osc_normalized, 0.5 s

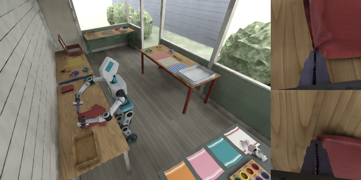R 645 -128 60, 30 47 -83, -94 0 -34, 3. L 641 152 60, 31 -47 -83, -94 -1 -34, 3. Base. Camera 404 1414 1506, -32 -70 -64, -89 45 -5

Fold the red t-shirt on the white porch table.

[0.000, 0.000, 0.000, 0.000, 0.000, 0.000, 0.91, 0.000, 0.000, 0.000, 0.000, 0.000, 0.000, 1.00, 0.000, 0.000, 0.000]
